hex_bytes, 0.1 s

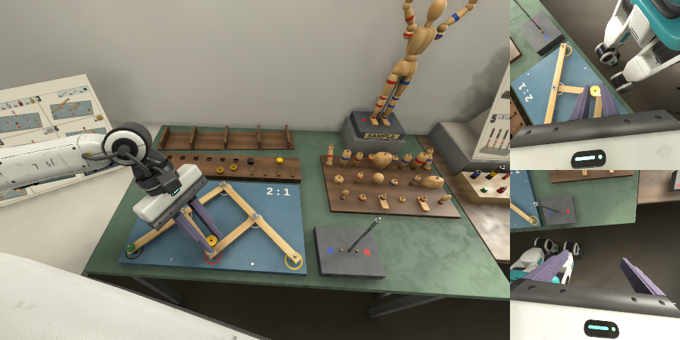R 387 264 30, 0 100 0, 96 0 -28, 128. L -98 461 188, 42 87 -27, -56 1 -83, 23. Base. Head 16 50. Camera 564, 0 76 65, 100 0 0

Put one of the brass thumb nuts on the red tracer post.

8008008008008008000007D981683C800800800FFF800800800800800
